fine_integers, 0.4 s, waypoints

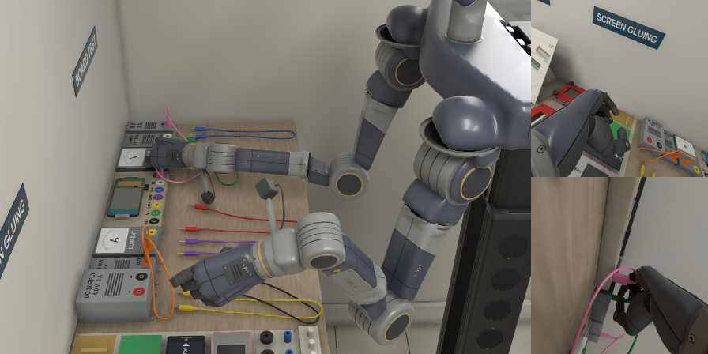R 637 -383 47, 24 -89 -40, 97 22 10, 0, tips 15 36 106, 19 56 109, 7 44 65, -10 43 57, -22 41 52. L 514 296 243, 50 -63 -59, -78 -62 0, 14, tips 17 -27 106, 17 -68 108, 6 -44 74, -10 -40 66, -21 -39 60. Base. Camera 430 1170 999, -3 -83 -55, -100 3 1
63731,-38342,4693,13376,15694,-7632,0,1472,3646,10586,1861,5585,10872,674,4442,6465,-1021,4252,5687,-2165,4097,5182,51365,29570,24329,22471,-10870,11370,1429,1707,-2651,10641,1731,-6785,10775,639,-4375,7433,-992,-3994,6607,-2142,-3880,5967,0,0,0

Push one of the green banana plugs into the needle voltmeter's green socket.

63235,-36102,7460,13341,15681,-7648,1272,1835,2697,10711,1749,6526,10713,575,4406,7380,-1009,3925,6472,-2123,3946,5828,51381,29564,24307,22470,-10870,11365,1436,1639,-2676,10655,1764,-6756,10750,636,-4378,7446,-994,-3998,6622,-2122,-3880,5969,4,-14,1
